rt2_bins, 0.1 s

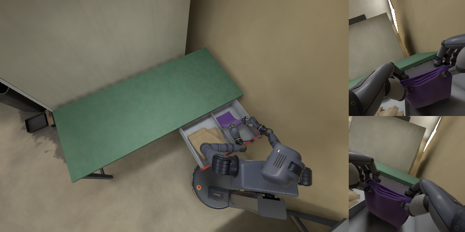R 539 -85 809, 25 63 -73, 63 46 62, 6, tips 17 36 124, 21 58 126, 4 57 125, -12 50 121, -28 52 109. L 473 8 809, 68 6 -73, -63 -47 -62, 6, tips 15 -37 123, 21 -59 126, 4 -58 126, -13 -50 121, -28 -51 109. Base. Camera -61 495 2183, 38 4 -92, 13 -99 1

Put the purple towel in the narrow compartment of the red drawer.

0 125 126 124 124 133 128 255 128 128 128 128 128 128 128 128 128 128 127 128 128 128 128 126 126 124 124 133 128 255 128 128 128 128 128 128 128 128 128 128 128 128 128 128 128 128 128 128
